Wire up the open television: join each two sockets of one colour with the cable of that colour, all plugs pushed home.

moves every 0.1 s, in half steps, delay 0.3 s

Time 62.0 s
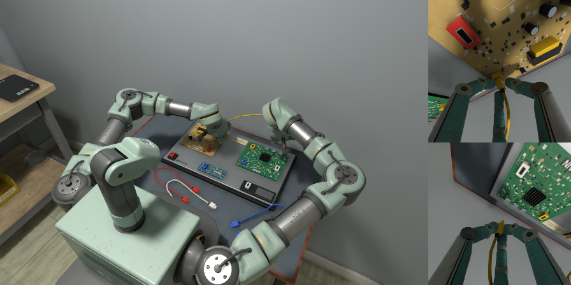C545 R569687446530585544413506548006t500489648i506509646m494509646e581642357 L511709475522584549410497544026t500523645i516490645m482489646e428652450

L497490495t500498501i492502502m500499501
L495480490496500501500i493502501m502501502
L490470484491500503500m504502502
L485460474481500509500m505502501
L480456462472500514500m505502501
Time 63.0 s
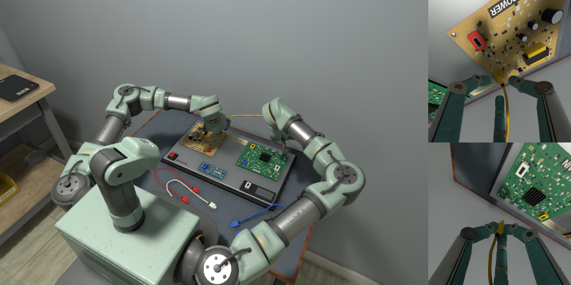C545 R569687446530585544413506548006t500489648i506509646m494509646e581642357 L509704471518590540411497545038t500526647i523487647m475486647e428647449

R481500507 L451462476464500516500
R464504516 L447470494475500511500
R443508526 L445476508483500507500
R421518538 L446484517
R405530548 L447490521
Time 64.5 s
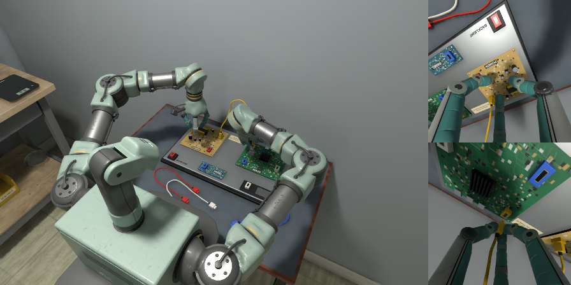C545 R544704459530585543413506548006t500489648i506509646m494509646e567651376 L485693466500600500411500545036t500526647i523487647m478487647e416638449

hold
hold
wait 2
R503496497
hold
hold
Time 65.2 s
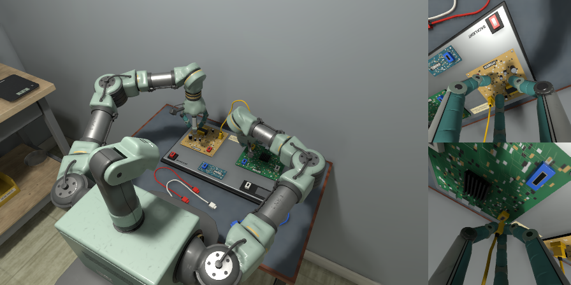C545 R543706459530585544413506548006t500489648i506509646m494509646e567652377 L484693467500600500411500545036t500526647i523487647m478487647e416638449

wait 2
R500496500
R499498502
R499500504
R499504502
R500506500
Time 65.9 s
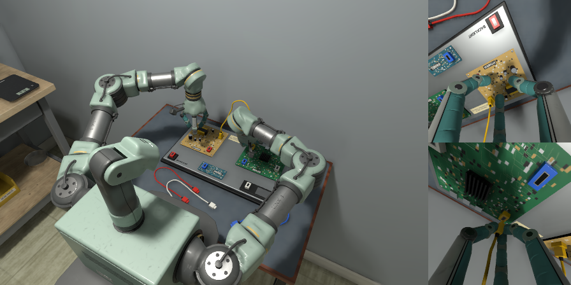C545 R544706459530585544413506548006t500489648i506509646m494509646e567652376 L484693467500600500411500545036t500526647i523487647m478487647e416638449

R501508498
R501508498
R499510497
R499514497
R499518496
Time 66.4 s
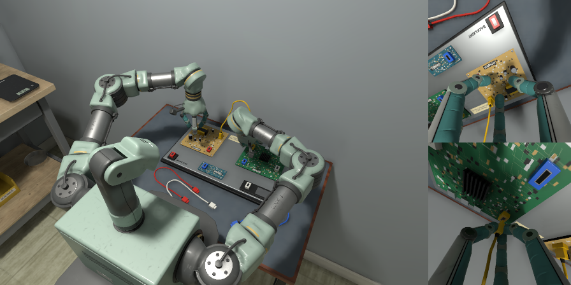C545 R544707460530585544413506548006t500489648i506509646m494509646e567653377 L484693467500600500411500545036t500526647i523487647m478487647e416638449

R499520496
R499526496
R499532496
R500538494
R498538493t500509496i498491498m504492497
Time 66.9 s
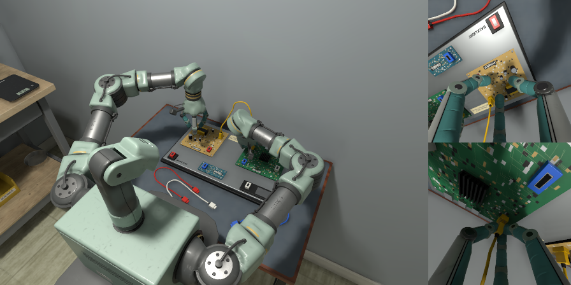C545 R544709460530584544413506548006t500489648i506509646m494509646e567655377 L484693466500600500411500545036t500526647i523487647m478487647e416638449

R498536493t500515493i497486496m506487495
R500528494t500521489i496480494m509482492
R503508497t500528483i499476493m514478487
R503498497t500535476i499476493m517478484
R503492497t500538472i500476493m518478483
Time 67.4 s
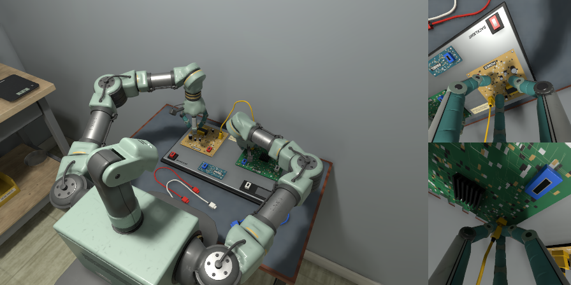C545 R543711460531584545413506548006t500486649i502507644m490507647e567656377 L484693466500600500411500545036t500526647i523487647m478487647e416638449

R503490497
R503492497500500500500
R503492497
hold
hold
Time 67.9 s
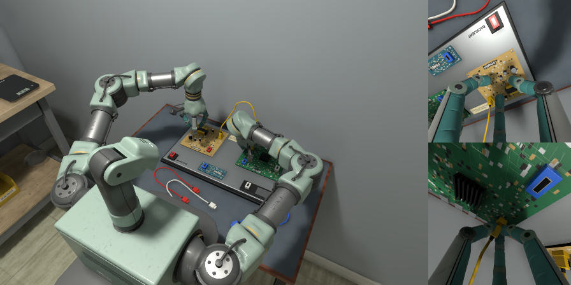C545 R543711460530585544413506548005t500486649i502506645m491506647e567656377 L484693467500600500411500545036t500526647i523487647m478487647e416638449

hold
Lt500507500i487507501m513507501
hold
Li486508500m514508500
hold
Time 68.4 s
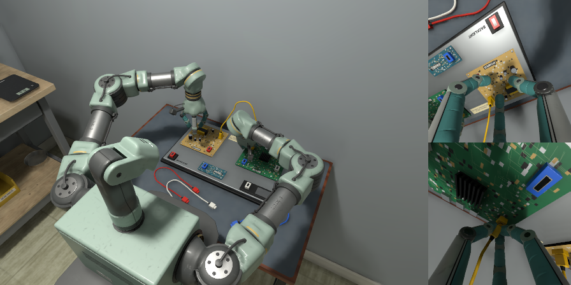C545 R543710460530585544412506548005t500486649i502506645m491506647e567655377 L484693467500600500411500545036t500527647i523487647m478488647e416638449

Lt500501500i495503499
Li498501499m502501499
hold
hold
hold
hold
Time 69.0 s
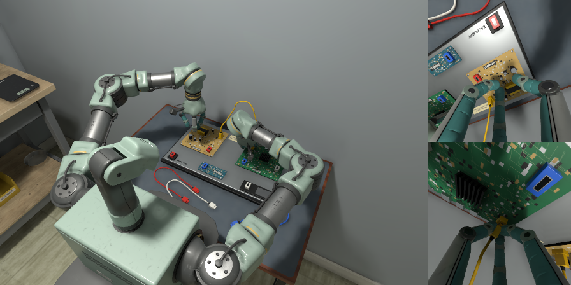C545 R543710460530585544412506548005t500486649i502506645m491506647e567655377 L484693467500600500411500545018t500534647i508496647m493496647e416638449

hold
L501498496
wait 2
R503494497
R503490497 L501496496
R503482497
R501474496
R504466495e498476499
R506460494
R514460490
R519462487
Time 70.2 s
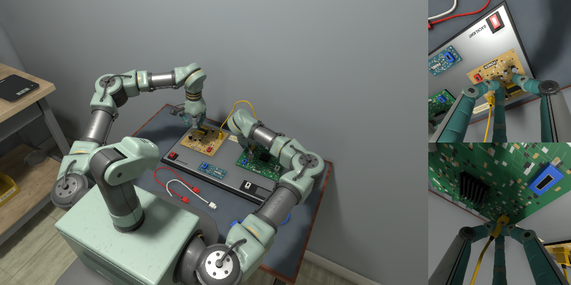C545 R544709460530585544413506548005t500486649i502506645m491505647e567654377 L484693466500600500411500545018t500534647i508496647m493496647e416638449

R526466483 L503496497503500499500
R532470479 L508494494505500497500
R537472476 L519486491513500493500
R539474475 L531478487518502489500
R541476475 L547468484528502486500
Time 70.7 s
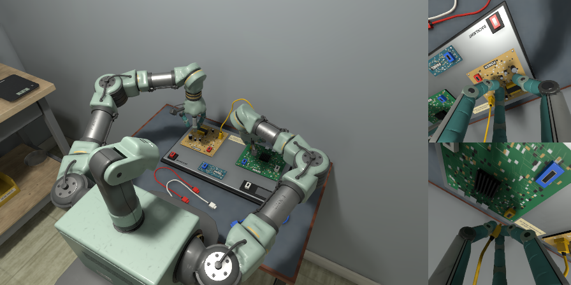C545 R547702458530585544413506548005t500486649i502506645m491505647e569649374 L484693466500600500411500545018t500534647i508496647m493496647e416638449

R541476475 L561462480535502482500
R541476475 L572462479543502478500
R541476475 L578466479548502473500
R542476473 L573482488548502473500
R539476475 L564502495543502476500
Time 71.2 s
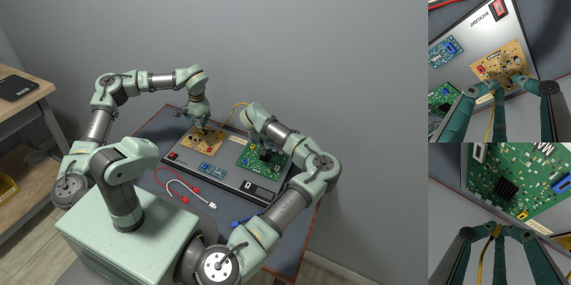C545 R554697454530585544413506548005t500486649i502506645m491505647e574647369 L490689465506599512411500546018t500534647i508496647m493496647e417637448

R539476475 L553528506536502480500
R537478476 L541548515528502484500
R534480479 L529558520520502490500
R526482483 L519558521513502493500
R521484486 L512548516
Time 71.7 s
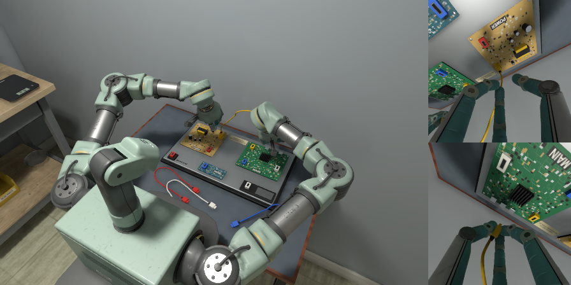C545 R561694450530585544412506548005t500486649i502506645m491505647e578645362 L503686464520590538412499547018t500534647i508496647m493496647e422637448

R514486490 L507536513
hold
hold
hold
L498500499
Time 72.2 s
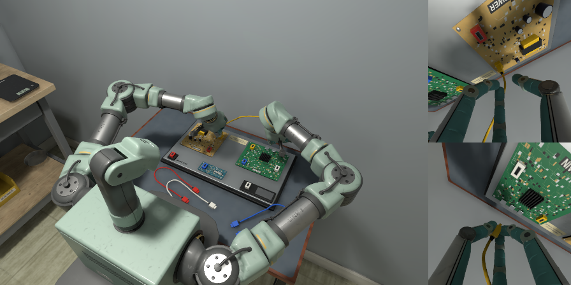C545 R568691447530585544412506548005t500486649i502506645m491505647e581644358 L509697468525584548412499548018t500534647i508496647m493496647e424645449

hold
hold
hold
hold
R496498499 L496496501
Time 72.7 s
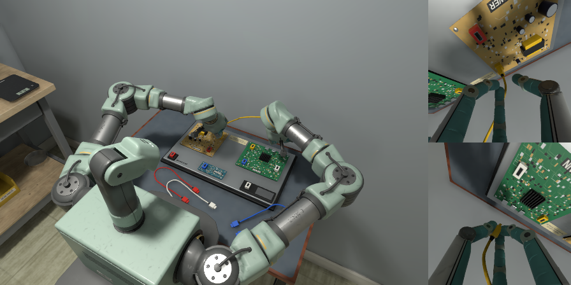C545 R568690447530585544413506548005t500486649i502506645m491505647e581644358 L509699469526584548412499548018t500534647i508496647m493496647e425646450

hold
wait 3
L500502500
L501508503
L504518508
L507526511e510520501
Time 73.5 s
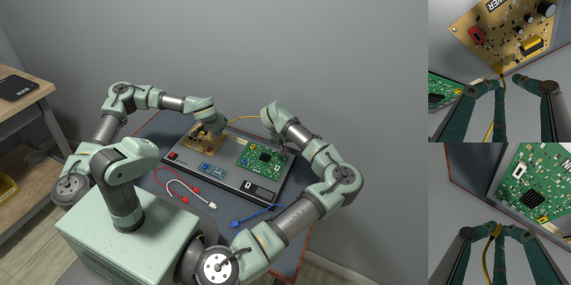C545 R568690447530585544413506548005t500486649i502506645m491505647e581644358 L509699469526584548412499548018t500534647i508496647m493496647e424646450

L510532514e515522500
L512536516
L512538516
L512536516
L508530513
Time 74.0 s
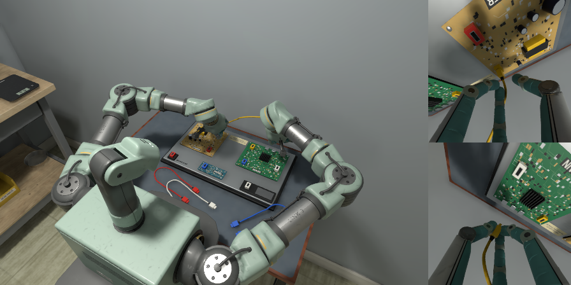C545 R568690447530585544413506548005t500486649i502506645m491505647e581644358 L510702471525584548412499548018t500534647i508496647m493496647e425648450

L505522510
Li499501500
hold
hold
hold
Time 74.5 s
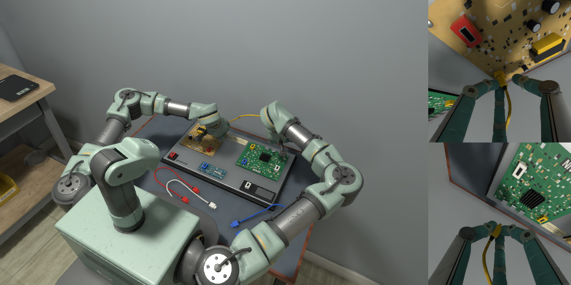C545 R568690447530585544413506548005t500486649i502506645m491505647e581644358 L513709474525584548412499548018t500534647i508496647m493496647e427653450

Lt500490500i496502497m503502497
Lt500478500
Lt500477499
Lt500480497
Lt500474493i497502498m504503498
L501498496t500471489i494506495m507506495
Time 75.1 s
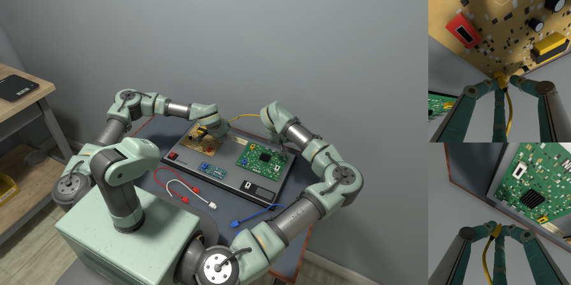C545 R568690447530585544413506548005t500486649i502506645m491505647e581644358 L513710474526584548412499548011t500525647i507496646m493496646e428653450

R499498497 Lt500468485i492510493m509510493
Lt500463477i490515490m511516490
Lt500460468i488521486m513522486
Lt500460465i486525483m515527482
Lt500460465i486529481m514530481
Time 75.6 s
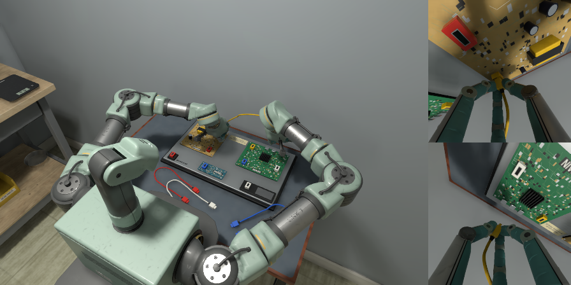C545 R568690447530585544413506548005t500486649i502506645m491505647e581644358 L511710475525584548412499547007t500513650i507492647m494491647e427653450

hold
hold
hold
L506496494
L506492494
L506486494
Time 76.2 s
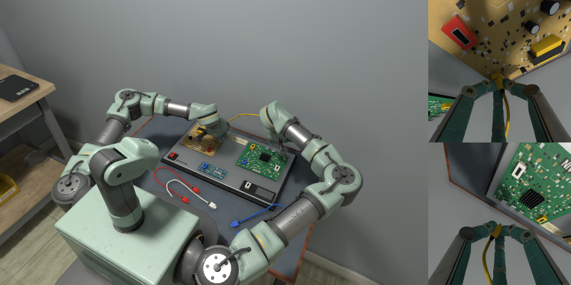C545 R568690447530585544413506548005t500486649i502506645m491505647e581644358 L512710475525584548412499547005t500513648i506493646m494493646e427653450

L506482494
L506474494
L506468494
L506462494
L507456492
L505456491
L500472494t500488495i496506498m502507498
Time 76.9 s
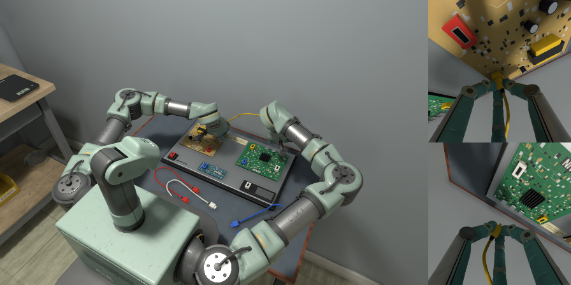C545 R568690447530585544413506548005t500486649i502506645m491505647e581644358 L512709475524585547412499547005t500513648i507493646m494493646e427653450

L498482499t500481490i494510496m504511496
L497486501t500475485i492514494m506515494
Lt500468479i489519491m508520491
Lt500463472i487523487m510524487
Lt500461468i486526484m512527484
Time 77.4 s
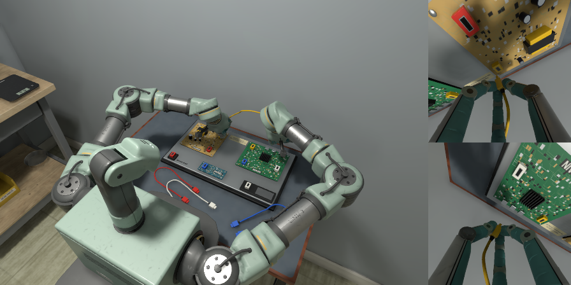C545 R568690446530585544413506548005t500486649i502506645m491505647e581644357 L513703474525584548412499548006t500514649i506492646m494492646e428649450

hold
hold
R498496499 L498496499t500489495i497507496m503507497
R498494499 L498494499t500481492i496511494m505511495
R498490499 L498490499t500474487i494514491m507515492
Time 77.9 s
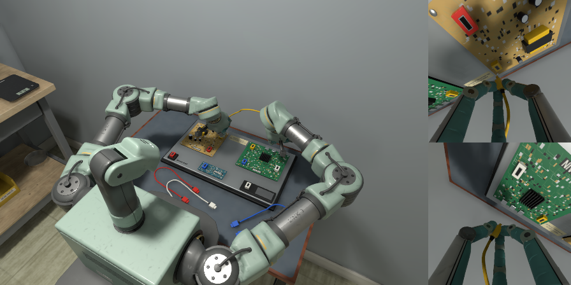C545 R568690447530585544413506548005t500486649i502506645m491505647e581644358 L513702474526584548412499548005t500513648i506493647m494493646e427649449

R497484497 L499486497t500467480i492518488m510519489
R497480497 L499482497t500462473i490522486m511523486
R497476497 L499478497t500461469i487526483m513526483
R499468497 L499470497
R498458499 L498460499
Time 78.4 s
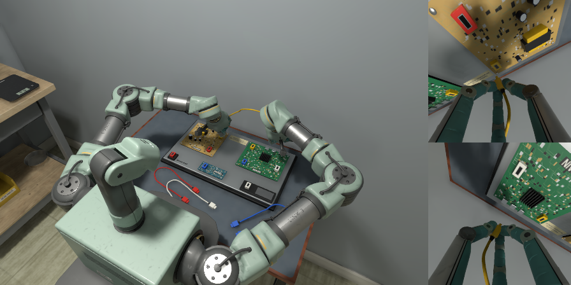C545 R568689447530585544413506548005t500486649i502506645m491505647e581644358 L513701474526584548412499548006t500513649i507492645m494493646e427648449

R496444499 L497444497t500489494i496507498m502507498
R490436497 L495430494t500482490i493512497m503511497
R480436491499494502500 L493416487500502500500t500475485i491516495m505516495
R469442486497488503500 L491406482499508502500t500468479i489521492m507520492
R454458479496476505500 L486400470496516507500t500462473i487524488m510524488
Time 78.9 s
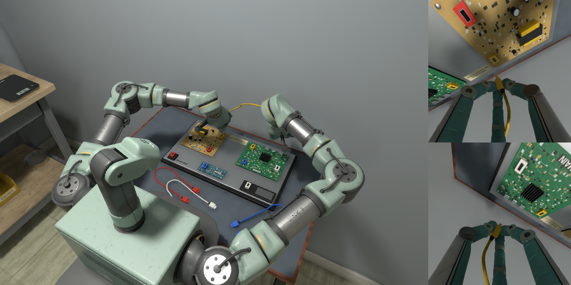C545 R568683447530585544413506548005t500486649i502506645m491505647e580640358 L513695474526584548412499548006t500514649i507493646m494492646e427645449

R439478474496462507500 L480398462494528511500t500462471i486527483m512526484
R426500470495448509500 L476400450493542515500
R418518468494436513500 L472404443492554518500
R414530466496426513500 L469408438491564520500
R412534466500422515500 L468410435491572522500
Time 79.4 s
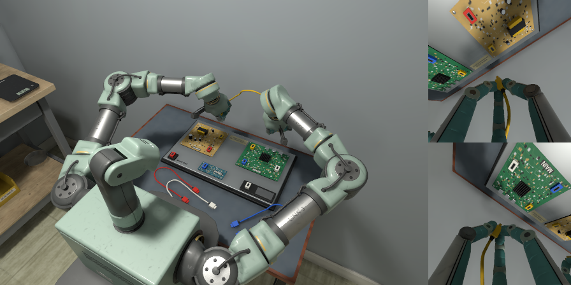C545 R560674444522586546407505536005t500486649i502506645m491505647e580635356 L511678470527586544417497555005t500514649i505494647m493494647e425634447

R413536464503418516500 L468410435490578520500
R413536464508418515500e523560480 L469412433490580518500
R413538464512418516500e521562481 L468410435491582514500
R412538466516420516500 L468412435491582510500
R410538465522420517500 L468412435492584506500
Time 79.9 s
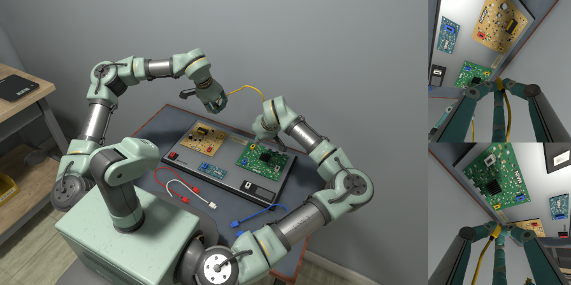C545 R544680438491587548401496489005t500486649i502506645m491505647e584643352 L506661458530592526449492586005t500514648i505494647m493494647e420623443

R410538465526422519500 L468412435491584503500
R414538466529426520500 L468414435492582499500
R418536468530430518500 L469416438492578498500
R427532471531438516500 L474426443493570496500
R436528476527448515500 L477436453495560494500
